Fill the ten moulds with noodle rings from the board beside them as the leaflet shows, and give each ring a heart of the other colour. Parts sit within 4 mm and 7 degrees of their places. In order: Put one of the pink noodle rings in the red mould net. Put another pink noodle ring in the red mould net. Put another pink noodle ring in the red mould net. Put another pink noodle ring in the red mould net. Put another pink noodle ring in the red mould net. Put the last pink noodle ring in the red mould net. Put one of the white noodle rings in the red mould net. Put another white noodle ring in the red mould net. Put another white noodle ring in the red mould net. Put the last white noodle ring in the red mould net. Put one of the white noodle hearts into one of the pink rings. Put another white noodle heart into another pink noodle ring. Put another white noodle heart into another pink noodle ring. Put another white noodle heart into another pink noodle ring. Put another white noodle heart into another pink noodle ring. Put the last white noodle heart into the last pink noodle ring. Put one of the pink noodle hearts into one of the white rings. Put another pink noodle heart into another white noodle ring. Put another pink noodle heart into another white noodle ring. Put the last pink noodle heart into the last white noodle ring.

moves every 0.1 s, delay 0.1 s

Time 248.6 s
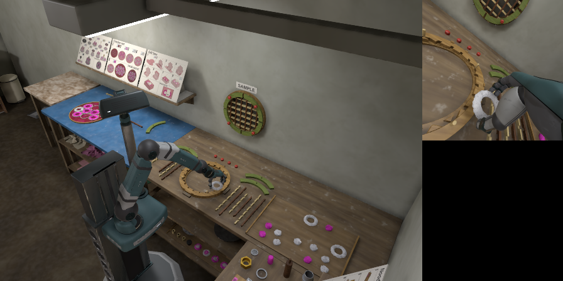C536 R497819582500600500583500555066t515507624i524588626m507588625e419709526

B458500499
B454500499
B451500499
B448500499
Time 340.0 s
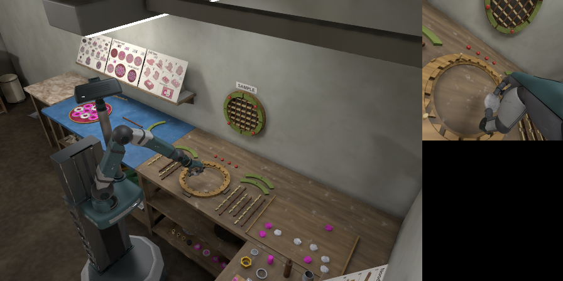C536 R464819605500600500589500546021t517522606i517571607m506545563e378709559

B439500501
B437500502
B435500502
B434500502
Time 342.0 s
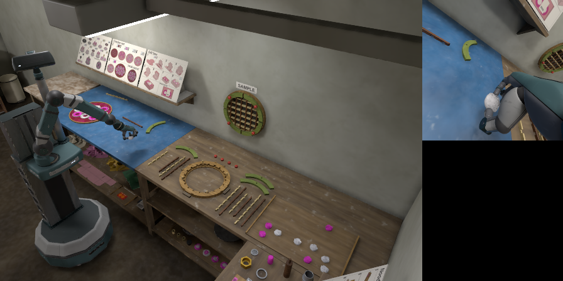C536 R339819703500600500588500548021t517522606i517571607m506545563e253709655

B427500502
B429500502
B430500502
B432500502
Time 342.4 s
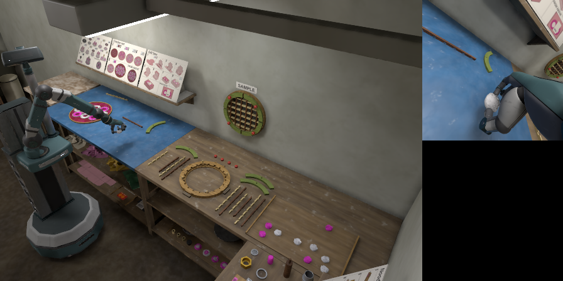C536 R311819725500600500587500549021t517522606i517571607m506545563e228709674

B434500502
B436500502
B437500502
B440500502
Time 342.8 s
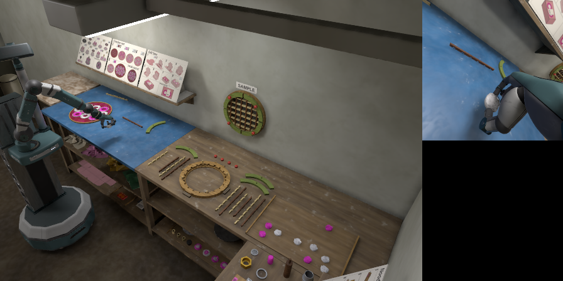C536 R287819742500600500587500549021t517522606i517571607m506545563e205709691

B442500502
B445500501
B447500501
B450500501
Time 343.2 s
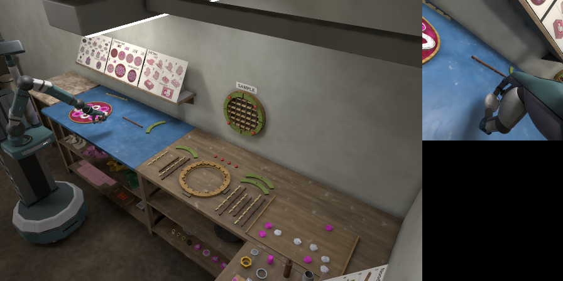C536 R268819757500600500587500549021t517522606i517571607m506545563e186709706

B453500501
B456500501
B460499502
B463499501
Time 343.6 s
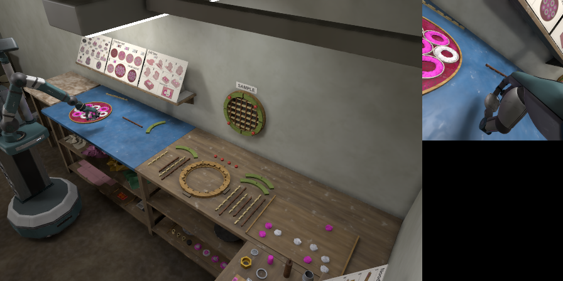C536 R253819767500600500587500550021t517522606i517571607m506545563e170709717

B466500499
B469500498
B473500500
B476500501
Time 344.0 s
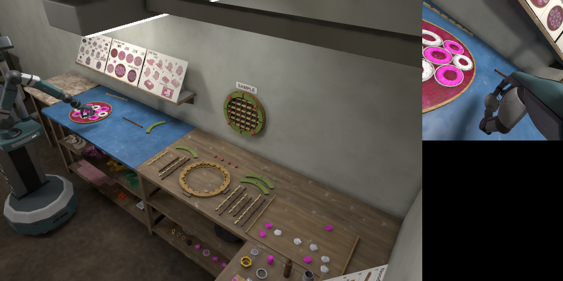C536 R241819776500600500587500550021t517522606i517571607m506545563e159709725

B479500501
B483500501
B487500500
B491500500
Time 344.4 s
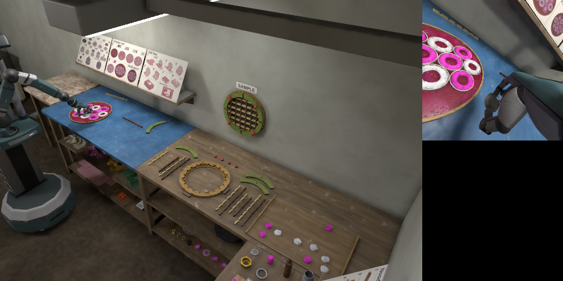C536 R234819781500600500587500550021t517522606i517571607m506545563e152709730

B495500500
hold
hold
hold
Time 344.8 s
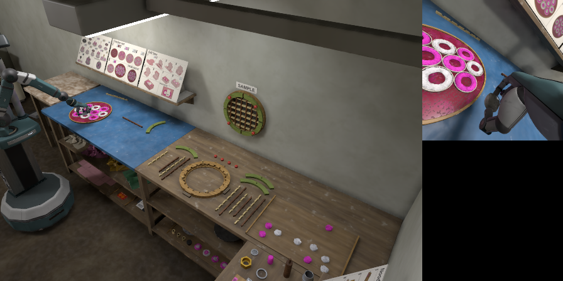C536 R233819782500600500587500550021t517522606i517571607m506545563e151709730

hold
R498500504500499500500
R497501510500498500500
R494502519500496500500
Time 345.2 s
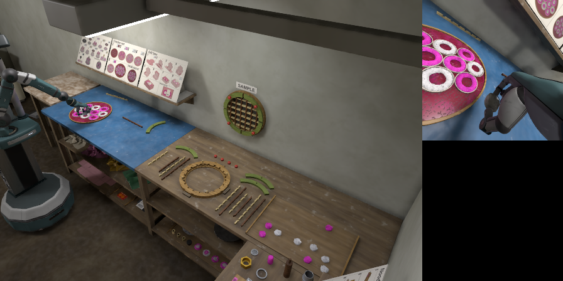C536 R232819784500600500586500551021t517522606i517571607m506545563e151710731

R491504527500494500500
R488505536500493500500
R486505543500491500500
R485506547500491500500
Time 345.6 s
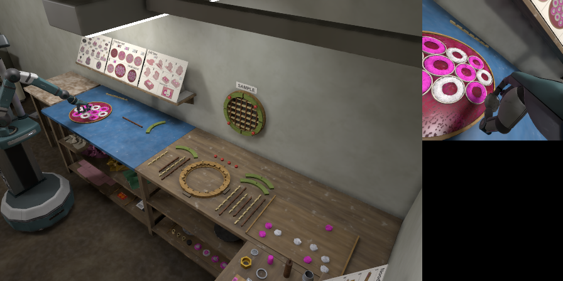C536 R228821798500600500580500560021t517522606i517571607m506545563e152712737

R484506549501491500500
R483506550501491500500
R483506550500491500500
R483506549500491500500
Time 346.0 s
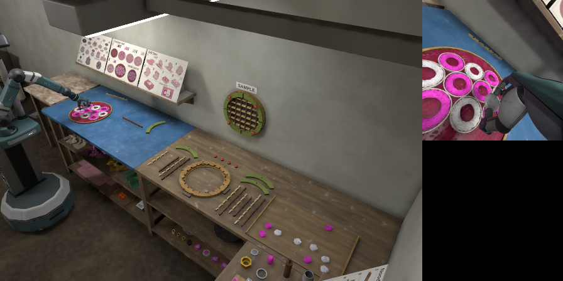C536 R221824819500600499571501571021t517522606i517571607m506545563e154717747

R483506549501492500500
R483506549501492500500
R483507549501492500500
R484508546501493500500
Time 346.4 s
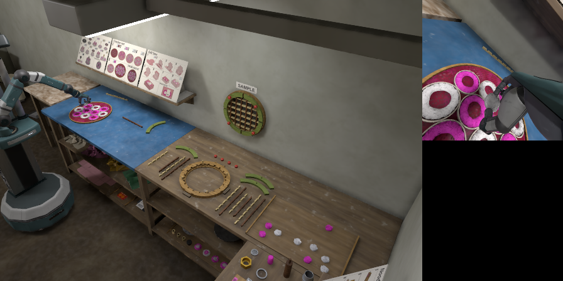C536 R213827842500600499560501580021t517522606i517571607m506545563e154724758

R486509542501494500500
R488509534501495500500
R490509526501496500500
R494508517
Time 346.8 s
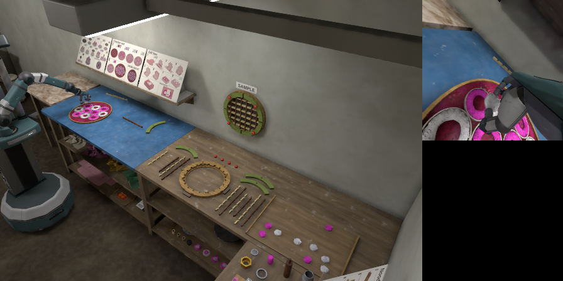C536 R209831855500600499555501583021t517522606i517571607m506545563e154732766

R496507509501499500500
R498504503
hold
hold
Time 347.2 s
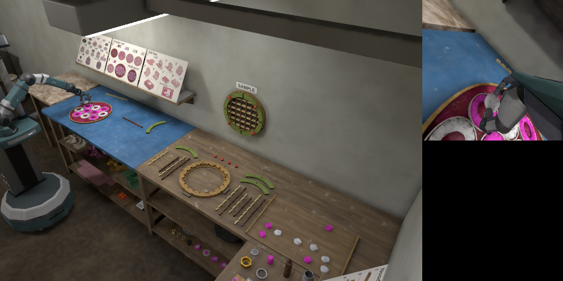C536 R208833857500600500555500584021t517522606i517571607m506545563e154734768

R500500500
hold
R501502499
R503507498
R505511497500501500500
R505513497
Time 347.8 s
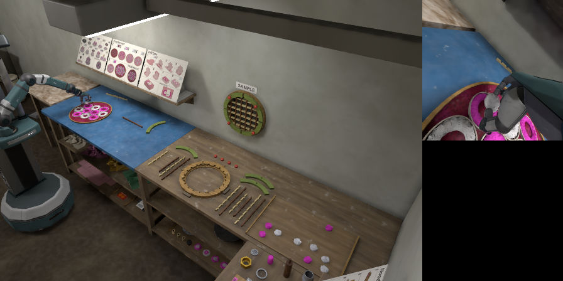C536 R209835856500600500555500583021t517522606i517571607m506545563e155735768

R503512498
R502509499
R501506499
R500504499
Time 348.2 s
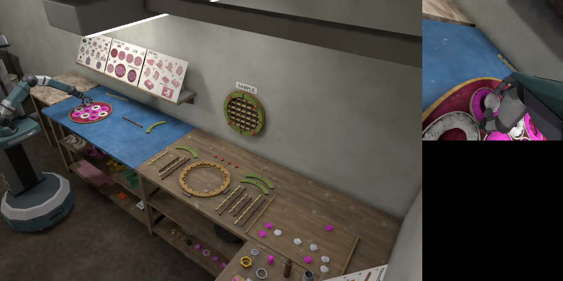C536 R210840856500600500556500583021t517522606i517571607m506545563e156737769

R500502500
hold
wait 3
R500499500t501504498i500496499
R500498500t500501500i500499500
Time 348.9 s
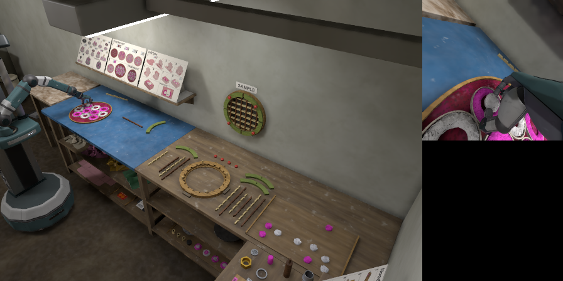C536 R210840856500600500556500583021t517522606i517571607m506545563e156738769

R500496500t500499500i500501500
R500494499t499496501i500503500
R500492499t498495501i500505500
R500489499t497494501i499506500m500499505
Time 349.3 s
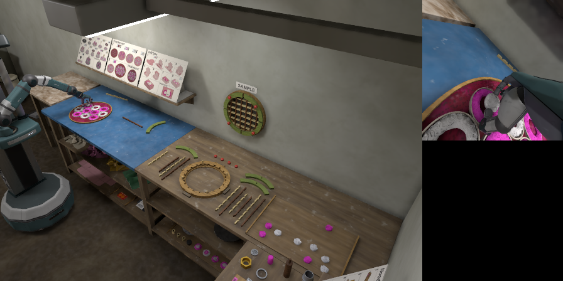C536 R210838856500600500556500583025t517519607i517574608m506545563e156736769

R500480498t499496500i499504500m500498507
R502472493500501500500m500499509
R505469481500503500500t501500499m500500506
R509469470500504500500m500501504
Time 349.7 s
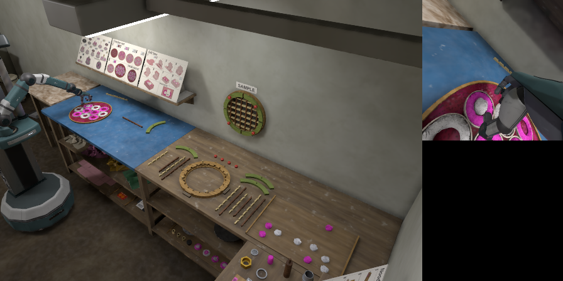C536 R211827852500600500557499582030t516515607i516578608m506543572e154730764

R512476461500506500500
R514484456499507501500
R515490452499507501500m500500501
R516494450499508500500
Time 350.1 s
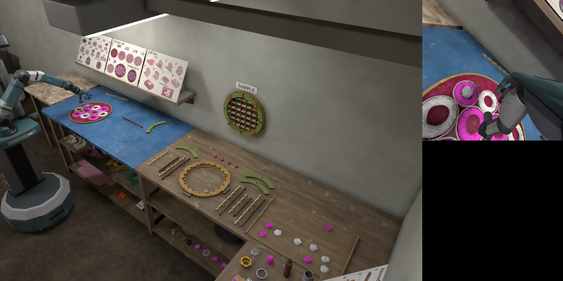C536 R216820837500600500564500577030t516516607i516578608m506544573e152720752

R516498449500508500500
R516500450500508500500
R516500450499509500500
R517500449499509500500
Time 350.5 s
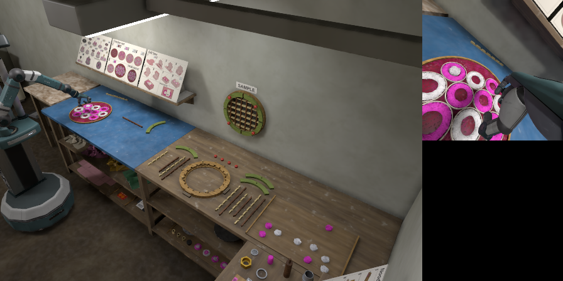C536 R223819816500600501573499568030t516516607i516578608m506544574e152714743

R517500449499509500500
R516499449499510500500
R515500451500510500500
R515500455500509500500
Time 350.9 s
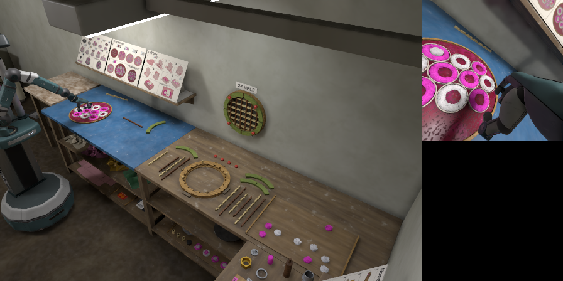C536 R229819795500600500582500557030t516516607i516578608m506544574e152711734

R513500462499507500500
R510500470499506500500
R507500478499504500500
R505500485499503500500
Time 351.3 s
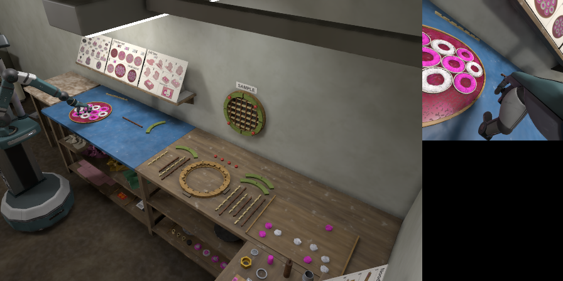C536 R235819779500600500588500548030t516516607i516578608m506544574e152709730

hold
hold
R501499499500500500500
hold
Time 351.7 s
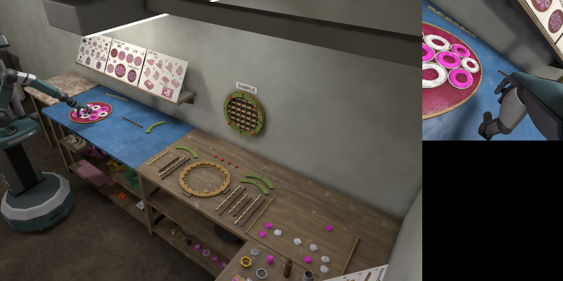C536 R235819778500600500588500547030t516516607i516578608m506544574e152709729

hold
hold
hold
B503500500
B507500500
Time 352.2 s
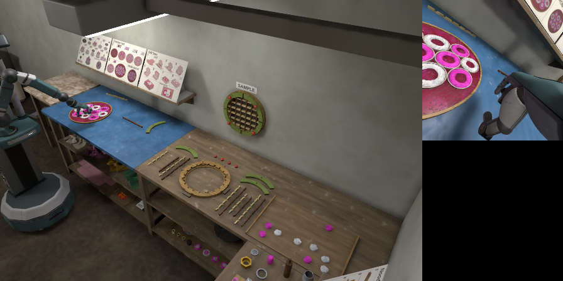C536 R236819777500600500588500547030t516516607i516578608m506544574e152709729

B511500500
B514500500
B518500500
B522500500
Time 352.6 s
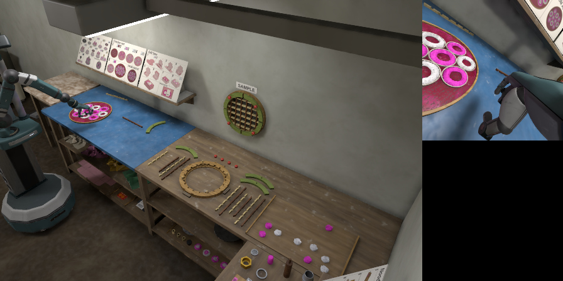C536 R242819773500600500588500547030t516516607i516578608m506544574e157709725

B525500500
B529500499
R499500500 B532500499
B535500500
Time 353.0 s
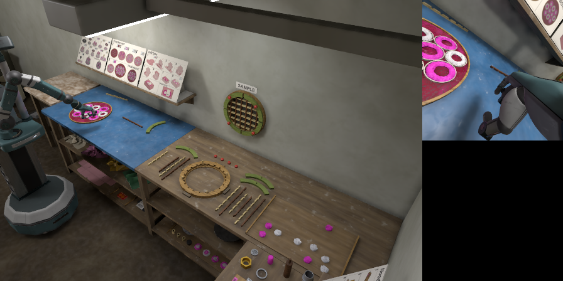C536 R251819767500600500588500547030t516516607i516578608m506544574e167709718

B538500500
B542500500
B545500499
B548500499
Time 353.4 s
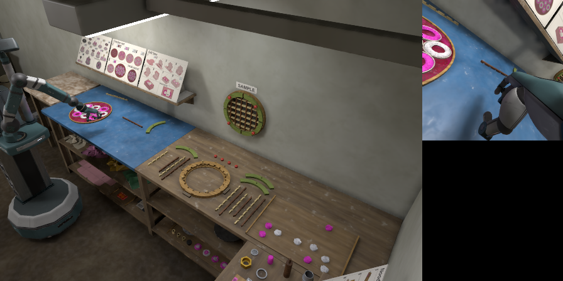C536 R265819756500600500588500547030t516516607i516578608m506544574e182709708

B550500499
B553500500
B556500500
B559500500
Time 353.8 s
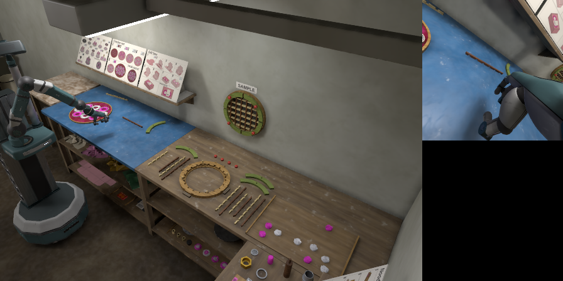C536 R284819743500600500588500547030t516516607i516578608m506544574e200709694

B561500499
B562500499
B565500499
B567500499
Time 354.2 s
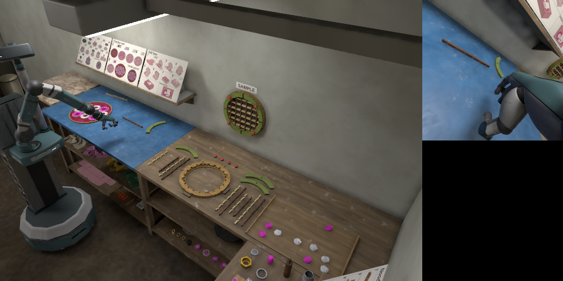C536 R306819727500600500589500546030t516516607i516578608m506544574e222709678

B568500499
B570500499
B571500500
B573500500
